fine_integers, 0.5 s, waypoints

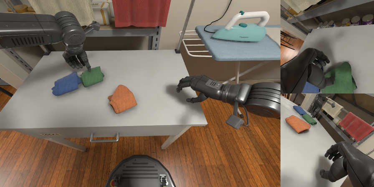R 409 -184 878, 28 27 -92, 65 65 39, 40, tips 15 19 125, 21 74 125, 4 75 125, -13 75 122, -27 77 109. L 578 272 882, -7 -9 -99, -63 -77 11, 42, tips 15 -18 124, 21 -75 125, 4 -76 126, -13 -76 122, -28 -78 109. Base. Head 0 46. Camera 152 -1 1255, 57 0 -82, 0 -100 0
40896,-18398,87835,11184,27151,5489,4042,1478,1906,12453,2117,7437,12539,387,7458,12505,-1260,7473,12168,-2740,7687,10947,57832,27202,88195,28608,-10124,-540,4213,1540,-1836,12426,2099,-7544,12516,390,-7552,12562,-1266,-7606,12178,-2764,-7781,10905,0,0,0,-14,7974

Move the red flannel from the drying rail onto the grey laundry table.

40905,-18427,87818,11184,27148,5493,4042,1456,1950,12396,2111,7466,12504,389,7472,12507,-1225,7525,12137,-2702,7724,10941,57861,27189,90035,30199,-10678,335,4220,1533,-1796,12425,2100,-7568,12536,401,-7629,12520,-1254,-7545,12180,-2791,-7715,10930,-3,4,0,-14,7971
